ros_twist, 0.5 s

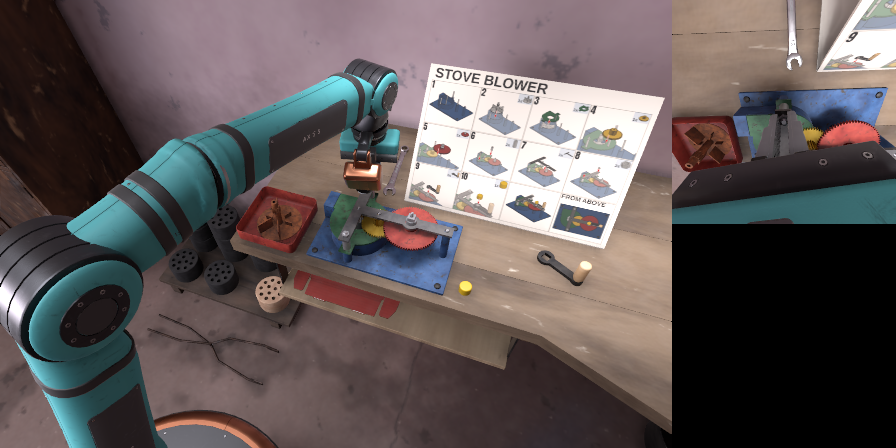R 772 21 902, 0 0 -100, 47 -88 0, 12. Camera 235 -382 1583, 45 44 -77, 63 -78 -7

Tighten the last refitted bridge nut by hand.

twist: {linear: {x: -0.001, y: 0.000, z: 0.001}, angular: {x: 0.00, y: 0.00, z: 0.32}}
gripper: {position: 0.027}
